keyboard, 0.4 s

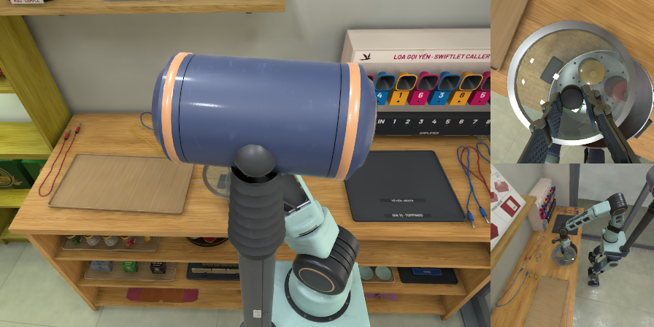R -51 827 772, -3 100 4, 77 0 63, 33. Base. Camera 1006, -2 73 68, 100 3 0

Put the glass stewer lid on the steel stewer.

> d20 r1 s4 x19
